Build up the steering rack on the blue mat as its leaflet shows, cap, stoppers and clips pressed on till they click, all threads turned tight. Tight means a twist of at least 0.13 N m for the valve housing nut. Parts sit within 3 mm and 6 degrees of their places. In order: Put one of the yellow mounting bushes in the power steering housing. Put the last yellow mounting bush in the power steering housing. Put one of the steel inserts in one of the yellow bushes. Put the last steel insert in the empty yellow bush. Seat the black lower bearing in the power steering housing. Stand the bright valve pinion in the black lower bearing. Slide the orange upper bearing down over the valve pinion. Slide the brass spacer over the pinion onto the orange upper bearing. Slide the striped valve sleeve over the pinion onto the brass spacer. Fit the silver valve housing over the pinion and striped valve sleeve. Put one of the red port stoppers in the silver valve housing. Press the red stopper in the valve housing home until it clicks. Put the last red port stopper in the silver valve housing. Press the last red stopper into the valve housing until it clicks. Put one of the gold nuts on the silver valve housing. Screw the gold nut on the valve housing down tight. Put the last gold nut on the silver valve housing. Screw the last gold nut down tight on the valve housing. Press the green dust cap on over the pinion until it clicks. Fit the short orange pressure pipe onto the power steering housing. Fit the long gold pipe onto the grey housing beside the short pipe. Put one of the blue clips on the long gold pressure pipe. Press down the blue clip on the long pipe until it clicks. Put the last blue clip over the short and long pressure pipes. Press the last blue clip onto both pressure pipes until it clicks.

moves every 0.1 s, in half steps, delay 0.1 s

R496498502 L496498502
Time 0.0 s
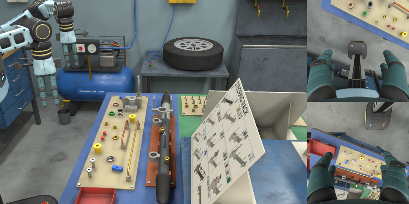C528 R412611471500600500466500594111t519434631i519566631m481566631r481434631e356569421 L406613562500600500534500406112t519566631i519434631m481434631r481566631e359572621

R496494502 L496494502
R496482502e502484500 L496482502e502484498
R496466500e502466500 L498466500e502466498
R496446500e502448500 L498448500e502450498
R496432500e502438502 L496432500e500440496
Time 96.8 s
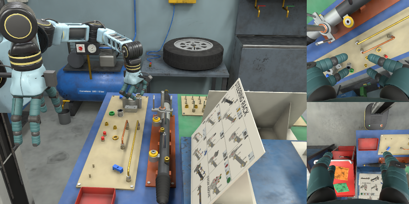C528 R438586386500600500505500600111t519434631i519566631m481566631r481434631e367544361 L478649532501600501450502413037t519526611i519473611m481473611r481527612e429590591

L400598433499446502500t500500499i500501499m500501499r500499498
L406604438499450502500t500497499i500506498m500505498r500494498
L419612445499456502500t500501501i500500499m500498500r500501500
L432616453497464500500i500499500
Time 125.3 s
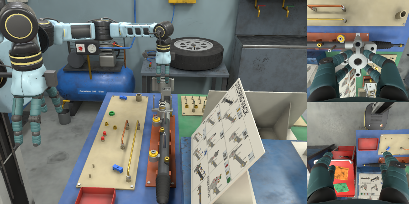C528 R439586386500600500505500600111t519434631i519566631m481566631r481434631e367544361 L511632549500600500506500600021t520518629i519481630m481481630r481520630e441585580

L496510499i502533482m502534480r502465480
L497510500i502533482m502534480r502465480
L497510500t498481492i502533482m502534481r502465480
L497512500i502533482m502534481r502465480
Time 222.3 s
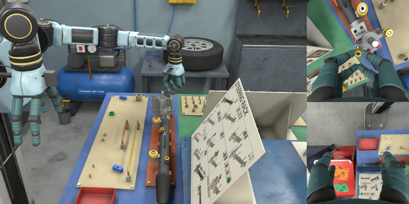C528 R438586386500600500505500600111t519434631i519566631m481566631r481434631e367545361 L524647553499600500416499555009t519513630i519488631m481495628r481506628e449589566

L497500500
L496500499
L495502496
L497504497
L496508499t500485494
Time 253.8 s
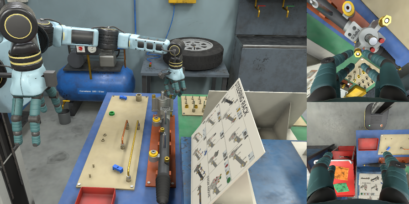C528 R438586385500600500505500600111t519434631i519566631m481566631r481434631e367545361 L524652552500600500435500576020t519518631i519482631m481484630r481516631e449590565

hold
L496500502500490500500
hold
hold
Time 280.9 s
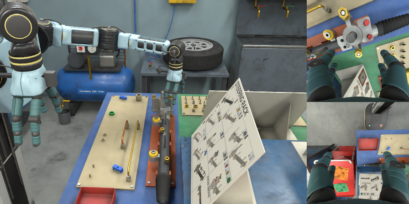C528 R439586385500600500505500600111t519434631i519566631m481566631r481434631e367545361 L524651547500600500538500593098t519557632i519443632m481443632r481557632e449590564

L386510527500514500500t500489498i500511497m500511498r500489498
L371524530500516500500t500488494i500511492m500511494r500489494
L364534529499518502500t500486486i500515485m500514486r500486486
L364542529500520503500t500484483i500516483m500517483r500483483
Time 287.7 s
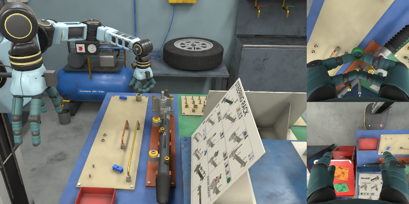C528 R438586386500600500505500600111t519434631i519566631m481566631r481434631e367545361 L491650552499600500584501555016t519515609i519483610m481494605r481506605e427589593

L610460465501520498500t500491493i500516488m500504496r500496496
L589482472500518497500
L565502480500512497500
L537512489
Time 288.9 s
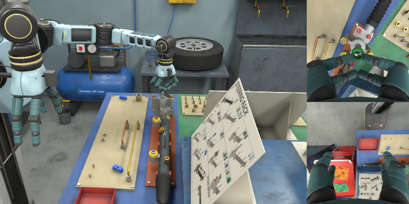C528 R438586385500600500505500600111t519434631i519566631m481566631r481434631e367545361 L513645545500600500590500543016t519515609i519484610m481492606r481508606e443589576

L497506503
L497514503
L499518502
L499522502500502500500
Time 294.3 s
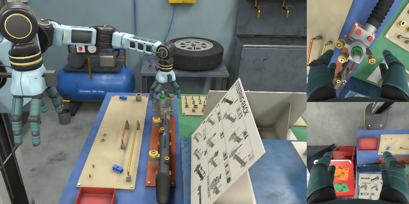C528 R438586385500600500505500600111t519434631i519566631m481566631r481434631e367545361 L514652545499600500591501542112t519565631i519437631m481437632r481563632e443591575

L496488499t500488500i500512500m500511500r500488500
L494466501500502500500r500488500
L483446492500506500500t500488500i500512500m500511500r500489500
L465432480500510500500t500489499i500511499m500510499r500490499
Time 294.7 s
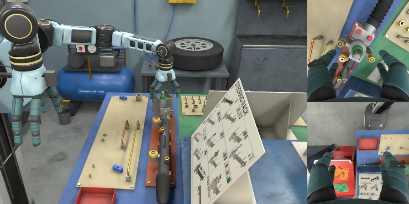C528 R439586385500600500505500600111t519434631i519566631m481566631r481434631e367545361 L513650545499600500591501542094t519555631i519445631m481444632r481556632e443591575

L442442461500518500500t500488500i500511500m500510500r500489500
L419466445500524500500t500488500i500512500m500511500r500489500
L403496435500530500500t500487500i500512500m500511500r500488500
L397524430500532500500t500488500i500512500m500511500r500489500
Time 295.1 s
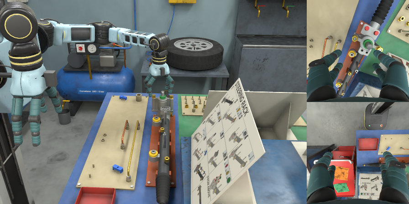C528 R438586385500600500505500600111t519434631i519566631m481566631r481434631e367545361 L505642539500600501594500533069t519542631i519457631m481455631r481544631e441588580

L395542429499532502500t500488500i500512500m500511500r500489500
L397556430499532502500t500488500i500512500m500511500r500488500
L399564434499530502500t500488500i500512500m500512500r500488500
L402570434499530502500t500488500i500512500m500512500r500488500
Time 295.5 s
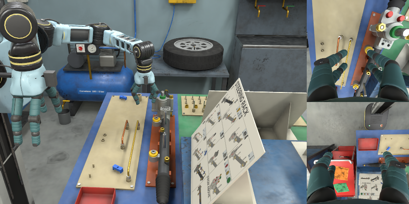C528 R438586385500600500505500600111t519434631i519566631m481566631r481434631e367545361 L489648528501600501599499517040t519527631i519470631m481467632r481531631e437591583

L405576436499530502500t500495500i500512500m500513500r500487500
L408580439499528502500t500495500i500505500m500511500r500494500
L422578447499524502500i500505500m500506500r500494500
L440568460499518502500i500504499m500504499r500496499
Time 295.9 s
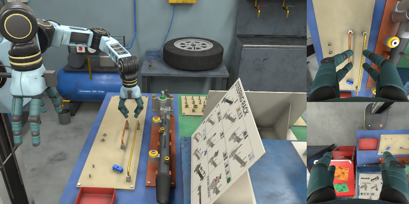C528 R438586385500600500505500600111t519434631i519566631m481566631r481434631e367545361 L475660518501600501600499501021t519518631i519481631m481481632r481520632e436596583

L460550476t500492498i500513496m500511496r500487496
L477530487t500499500i500501500m500502500r500498500
Lt500501500
L494504501498502499500
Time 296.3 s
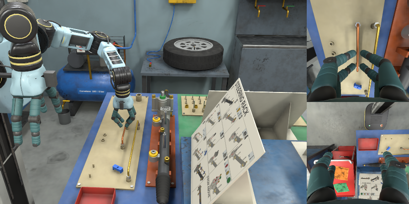C528 R438586385500600500505500600111t519434631i519566631m481566631r481434631e367545361 L469667514500600501600500495008t519513630i519489629m481487630r481512630e435600581

hold
hold
L499500502m500499500r500501500
L499508502
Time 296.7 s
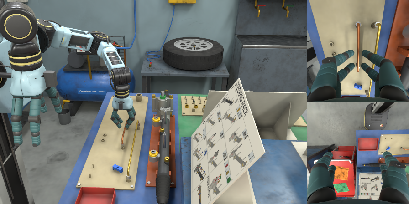C528 R438586385500600500505500600111t519434631i519566631m481566631r481434631e367545361 L469668514501600500600499494016t519516631i519484631m481484631r481516631e435600582

L502524501
L502534501499498502500
L499538502
L499532502
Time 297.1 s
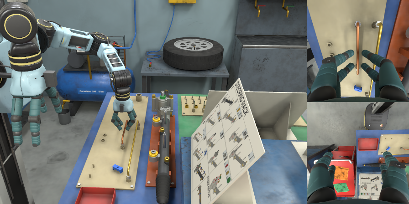C528 R438586385500600500505500600111t519434631i519566631m481566631r481434631e367545361 L469672514500600500600500495016t519516631i519484631m481484631r481516631e435601581

L496520502500500500500
hold
hold
hold
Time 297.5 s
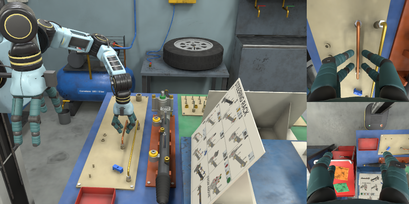C528 R438586385500600500505500600111t519434631i519566631m481566631r481434631e367545361 L469675514500600500600500495016t519516631i519484631m481484631r481516631e435603580

L499500502t500496500i500505500m500506500r500495500
L499502502
Lt500496500i500505500r500495500
Lt500499500i500502499m500502499r500498499
Lt500496498i500507497m500508497r500492497
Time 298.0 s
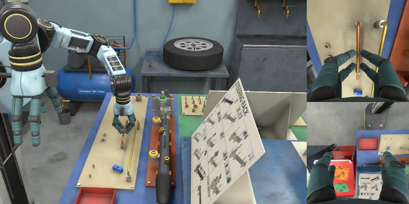C528 R438586385500600500505500600111t519434631i519566631m481566631r481434631e367545361 L469675514500600500600500495008t519512631i519488631m481489631r481512631e435603580

Lt500498500i500502500m500501500r500498500
Lt500496498i500507497m500508497r500492497
Lt500491497i500514494m500516493r500484493
Lt500487494i500521489m500522488r500478489
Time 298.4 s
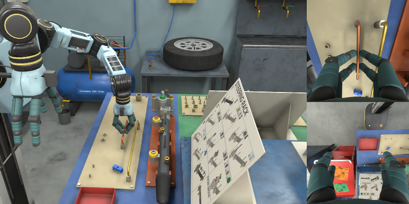C528 R438586385500600500505500600111t519434631i519566631m481566631r481434631e367545361 L469675514500600500600500495005t519511630i519490631m481490631r481510631e435603580

hold
Li500519490
Lr500480489
L499496502
L499494502
L499486502
L497476500
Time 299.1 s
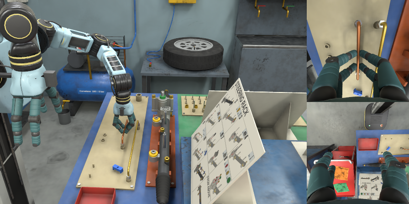C528 R438586385500600500505500600111t519434631i519566631m481566631r481434631e367545361 L469675514500600500600500495002t519509630i519492630m481492630r481509630e435603580

L500464500
L503456500e507478503
L517440504
L533428506
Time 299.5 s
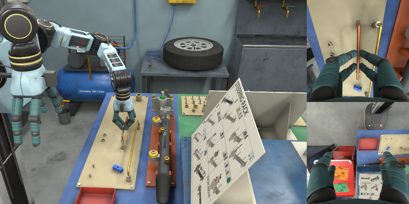C528 R438586385500600500505500600111t519434631i519566631m481566631r481434631e367545361 L469671514500600500600500495002t519509630i519492630m481492630r481509630e435601581

L557422509
L575424512
L592434513
L602442513
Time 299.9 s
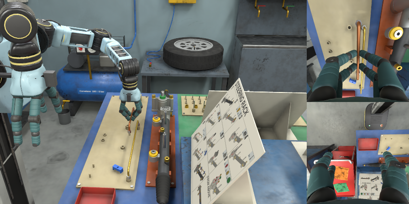C528 R438586385500600500505500600111t519434631i519566631m481566631r481434631e367545361 L479658515500600500600500495002t519509630i519492630m481492630r481509630e438596580

L607452514
L608462515
L610474516
L606484515
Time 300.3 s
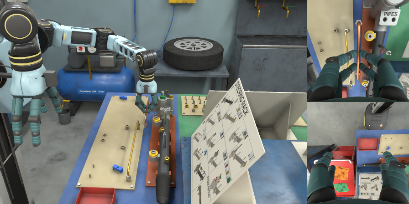C528 R439586385500600500505500600111t519434631i519566631m481566631r481434631e367545361 L496651517499600500600501495002t519509630i519492630m481492630r481509630e443593575

L590498513
L565512511
L539514509
hold
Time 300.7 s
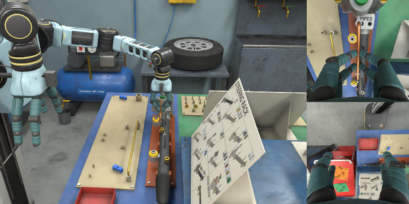C528 R439586385500600500505500600111t519434631i519566631m481566631r481434631e367545361 L509651519499600500600501495002t519509630i519492630m481492630r481509630e448592566

hold
hold
hold
hold
L496502502503500497500
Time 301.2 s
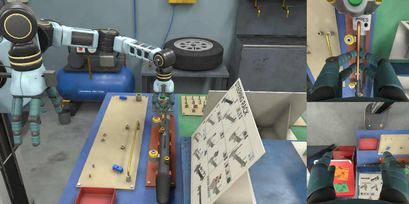C528 R438586385500600500505500600111t519434631i519566631m481566631r481434631e367545361 L511652519500600500600500495002t519509630i519492630m481492630r481509630e449592564

L494504501504498498500
L494504501
L494504501
L496506502
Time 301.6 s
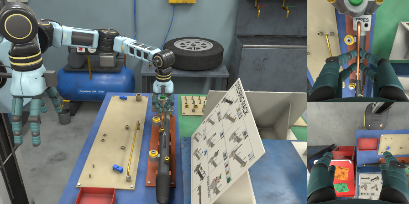C528 R439586385500600500505500600111t519434631i519566631m481566631r481434631e367545361 L511652519500600501600500495002t519509630i519492630m481492630r481509630e449592564

L497508500
L499510502
L499512502
hold
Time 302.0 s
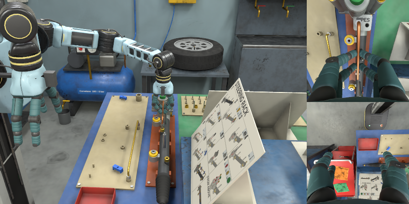C528 R438586385500600500505500600111t519434631i519566631m481566631r481434631e367545361 L511654519500600502600500496002t519509630i519492630m481492630r481509630e449593564

hold
hold
hold
L496504502
L496508502t500489495r500479488
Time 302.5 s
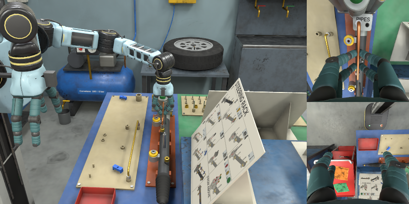C528 R438586385500600500505500600111t519434631i519566631m481566631r481434631e367545361 L511655519500600502600500496002t519509630i519492630m481492630r481509630e449593564

L496510502
L499508502
L499506502
hold
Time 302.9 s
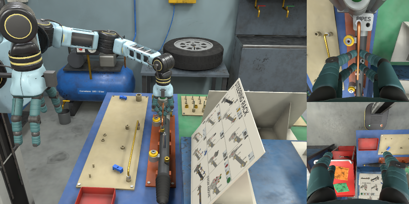C528 R438586385500600500505500600111t519434631i519566631m481566631r481434631e367545361 L511656519500600502600500496002t519509630i519492630m481492630r481509630e449594564

hold
hold
L499498502t500492496i500514493m500516492r500484492
L499492502t500497499i500505498m500505498r500494498
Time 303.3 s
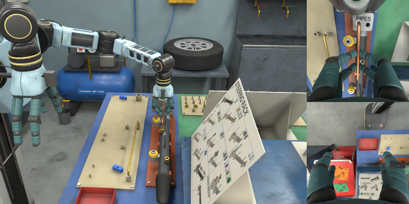C528 R438586385500600500505500600111t519434631i519566631m481566631r481434631e367545361 L511657519500600502600500496002t519509630i519492630m481492630r481509630e449594564

L499472502t500501500i500499500m500499500r500501500
L496450499t500503500i500497500m500497500r500503500
L480440484t500504500i500496500m500496500r500504500
L459444462
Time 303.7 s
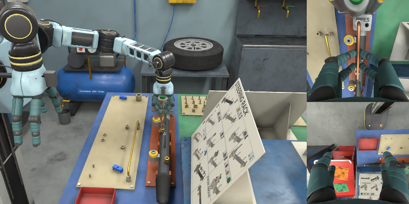C528 R439586385500600500505500600111t519434631i519566631m481566631r481434631e367545361 L511653519501600502600500496007t519512630i519489630m481489631r481511631e449593564

L436468439i500497500m500496500r500503500
L419498419t500502500i500497500r500503500
L409526409t500502501i500497501m500497500
L407544405499502502500
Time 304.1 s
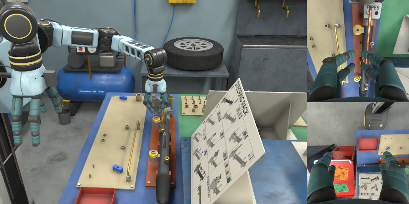C528 R438586385500600500505500600111t519434631i519566631m481566631r481434631e367545361 L501648510501600502600499496013t519515630i519486630m481485631r481515631e449592565

L407556408
L409564412496502502500
L417566421i500499500
L430566434
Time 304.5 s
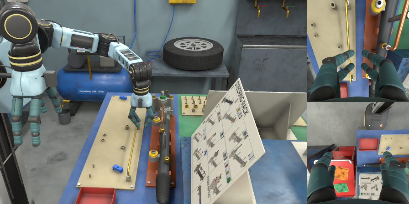C528 R438586385500600500505500600111t519434631i519566631m481566631r481434631e367545361 L488657495501600501600499495016t519516631i519484631m481484631r481516631e449597561

L451562456
L472554475
L486538492
hold
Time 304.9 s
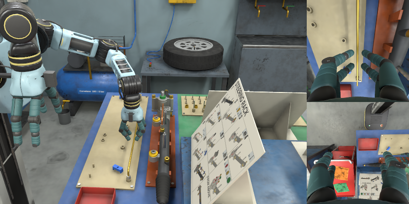C528 R438586385500600500505500600111t519434631i519566631m481566631r481434631e367545361 L480666488500600501600500495017t519516631i519484631m481484631r481516631e449602557

hold
hold
hold
hold
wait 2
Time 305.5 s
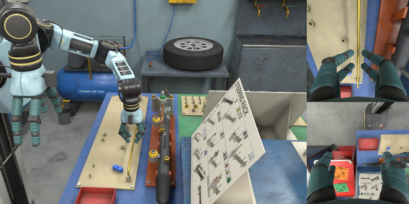C528 R438586385500600500505500600111t519434631i519566631m481566631r481434631e367545361 L480668487500600500600500495017t519516631i519484631m481484631r481516631e448603556

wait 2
L500514503
L500530503
L499538504
L499536504
L497524503
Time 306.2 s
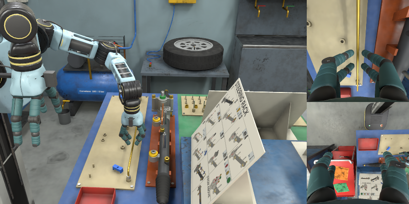C528 R438586385500600500505500600111t519434631i519566631m481566631r481434631e367545361 L480672488500600500600500495017t519516631i519484631m481484631r481516631e448604556

hold
hold
hold
L499500502
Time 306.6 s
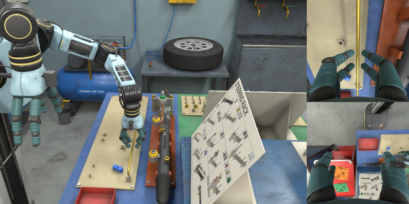C528 R438586385500600500505500600111t519434631i519566631m481566631r481434631e367545361 L480675488500600500600500495017t519516631i519484631m481484631r481516631e447606556

hold
L499500502t500495500i500505500m500504500r500496500
hold
L499502502t500495500i500505500m500504500r500496500
Lt500497500i500504500m500504500r500496500
Lt500496498i500505498m500505498r500495498
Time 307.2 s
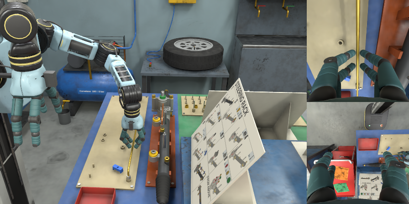C528 R438586385500600500505500600111t519434631i519566631m481566631r481434631e367545361 L481675488500600500600500495008t519512631i519488631m481487631r481513631e447606555

Lt500491496i500513494m500513495r500487495
Lt500486493i500520489m500519490r500481490
Li500521489m500520490r500480490
Lr500481490
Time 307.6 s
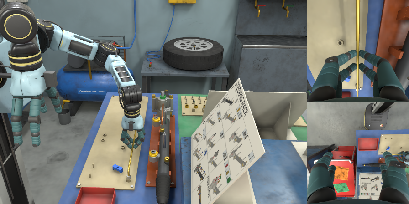C528 R438586385500600500505500600111t519434631i519566631m481566631r481434631e367545361 L481675488500600500600500495002t519509630i519491630m481491630r481509630e447606555

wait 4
L497496503
L497494503
L497484503
L499476502
L499466502
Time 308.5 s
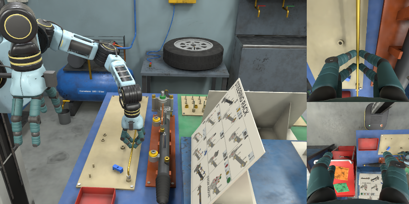C528 R438586385500600500505500600111t519434631i519566631m481566631r481434631e367545361 L481675488500600500600500495001t519508630i519491630m481491630r481508630e447606556

L500458503
L507444503
L516428505
L528418507
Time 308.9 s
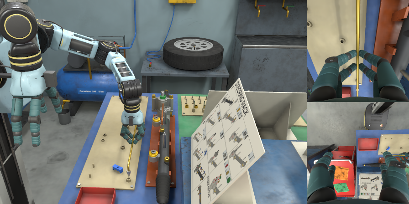C528 R438586385500600500505500600111t519434631i519566631m481566631r481434631e367545361 L481670488500600500600500495001t519508630i519491630m481491630r481508630e448603556

L539412509
L550412512
L558414511
L564420513
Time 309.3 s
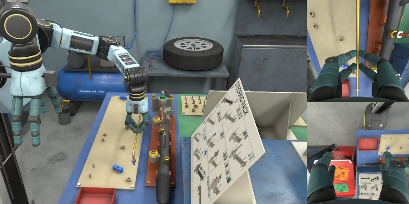C528 R438586385500600500505500600111t519434631i519566631m481566631r481434631e367545361 L487656489500600500600500495001t519508630i519491630m481491630r481508630e450598556

L571426514
L577436516
L581446517
L584468516
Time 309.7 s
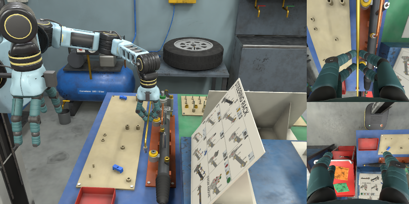C528 R438586385500600500505500600111t519434631i519566631m481566631r481434631e367545361 L498644490500600500600500495001t519508630i519491630m481491630r481508630e453592553

L581494517
L568526514
L551554513
L531562509
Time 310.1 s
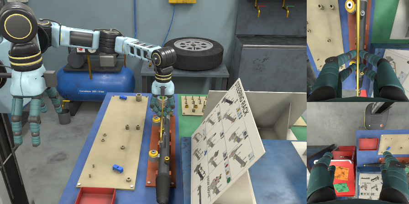C528 R438586385500600500505500600111t519434631i519566631m481566631r481434631e367545361 L509641492499600500600501495001t519508630i519491630m481491630r481508630e455588545

L515558507
L506540505
hold
hold
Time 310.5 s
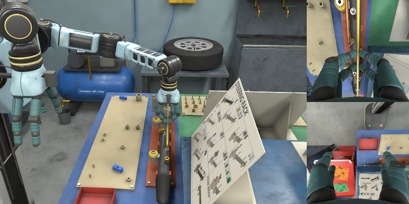C528 R439586385500600500505500600111t519434631i519566631m481566631r481434631e367545361 L515650493499600500600501495001t519508630i519491630m481491630r481508630e454591541

hold
L496500502
hold
hold
L496500502
